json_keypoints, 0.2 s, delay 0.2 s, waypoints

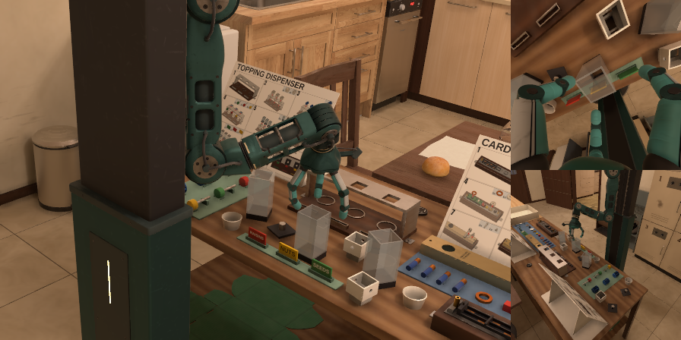R 341 -116 155, 1 1 -100, -88 -48 -1, 95, tips 0 -44 153, 67 39 151, -39 22 153. Base. Camera -810 -867 883, 70 57 -43, 65 -76 6
{"arm": {"points": [340.1, -117.7, 274.8, 390.9, -88.5, 155.5, 290.6, -143.9, 154.2], "thumb": [0.0, -44.3, 152.7], "index": [67.4, 38.9, 150.7], "middle": [-38.5, 22.3, 152.8]}, "base": [0.0, 0.0, 0.000]}

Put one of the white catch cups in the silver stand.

{"arm": {"points": [341.1, -115.6, 275.3, 395.2, -84.9, 155.4, 286.6, -144.7, 155.2], "thumb": [0.0, -44.1, 152.7], "index": [83.0, 47.8, 143.4], "middle": [-38.2, 22.1, 152.8]}, "base": [-0.1, 0.0, 0.001]}
